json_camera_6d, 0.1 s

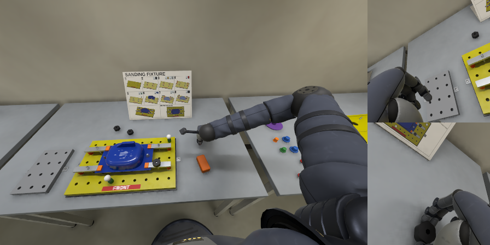R 91 99 710, 0 69 72, 9 -72 69, 30, tips 15 24 125, 24 69 126, 6 69 126, -10 40 66, -22 39 60. L -529 128 291, 0 70 72, 32 68 -66, 20, tips 15 -23 124, 15 -71 125, 6 -43 74, -10 -40 66, -21 -39 60. Base. Head -14 46. Camera 601, 0 -69 -72
{"right": {"position": [0.091, 0.099, 0.710], "rotation": [-0.995, -0.071, 0.064, 0.095, -0.718, 0.690], "gripper": 0.030, "thumb": [0.015, 0.024, 0.125], "index": [0.024, 0.069, 0.126], "middle": [0.006, 0.069, 0.126], "ring": [-0.010, 0.040, 0.066], "little": [-0.022, 0.039, 0.060]}, "left": {"position": [-0.529, 0.128, 0.291], "rotation": [0.947, -0.233, 0.222, 0.322, 0.679, -0.660], "gripper": 0.020, "thumb": [0.015, -0.023, 0.124], "index": [0.015, -0.071, 0.125], "middle": [0.006, -0.043, 0.074], "ring": [-0.010, -0.040, 0.066], "little": [-0.021, -0.039, 0.060]}, "base": [0.000, 0.000, 0.000], "head": [-0.239, 0.804]}

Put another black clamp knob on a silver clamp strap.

{"right": {"position": [0.091, 0.099, 0.710], "rotation": [-0.995, -0.071, 0.064, 0.095, -0.717, 0.691], "gripper": 0.015, "thumb": [0.016, 0.036, 0.121], "index": [0.023, 0.066, 0.124], "middle": [0.006, 0.066, 0.124], "ring": [-0.010, 0.040, 0.063], "little": [-0.021, 0.039, 0.058]}, "left": {"position": [-0.529, 0.128, 0.291], "rotation": [0.947, -0.233, 0.223, 0.322, 0.679, -0.660], "gripper": 0.020, "thumb": [0.015, -0.023, 0.124], "index": [0.015, -0.071, 0.125], "middle": [0.006, -0.044, 0.074], "ring": [-0.010, -0.040, 0.066], "little": [-0.021, -0.039, 0.060]}, "base": [0.000, 0.000, 0.000], "head": [-0.237, 0.805]}
